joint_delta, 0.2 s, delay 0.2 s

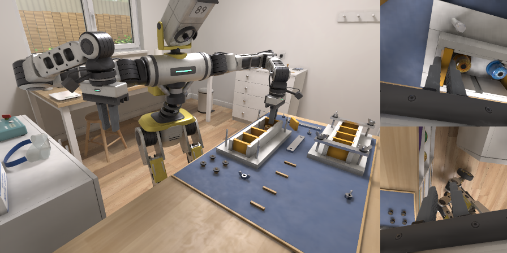R joints 121 81 -98 119 -74 107 92, 330 -350 201, 0 0 -100, -78 -62 0, 22. L joints 111 85 -114 127 -90 86 60, 324 342 66, 0 0 -100, 32 -95 0, 11. Torso joints 371. Base. Camera 904 -432 452, -78 46 -42, 50 86 1

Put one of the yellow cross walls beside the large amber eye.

L505501506501507509500511 B500500500
